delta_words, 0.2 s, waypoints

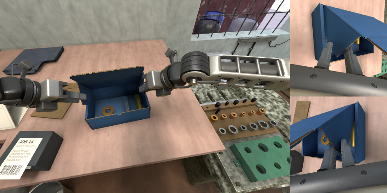R -3 322 321, -58 72 38, 81 43 41, 12. L -228 314 269, 42 75 51, 88 -47 -5, 27. Base. Head 0 49. Camera 470, 0 75 66, 100 0 0

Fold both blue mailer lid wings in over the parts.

R right 1 down 3 tipnear 1 tipleft 1 close 12 L left 12 up 11 near 6 tipnear 8 ccw 4 tipright 8 close 1 B500500500
